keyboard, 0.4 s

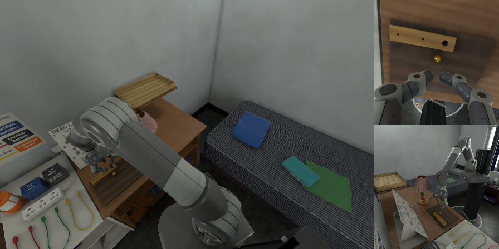R -463 761 378, 1 100 -1, 57 0 82, 9, tips 0 -18 176, 30 124 157, 0 15 178, -30 125 157. Base. Camera 1650, 0 73 69, 100 0 0

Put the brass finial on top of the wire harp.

> f33 s1 x1
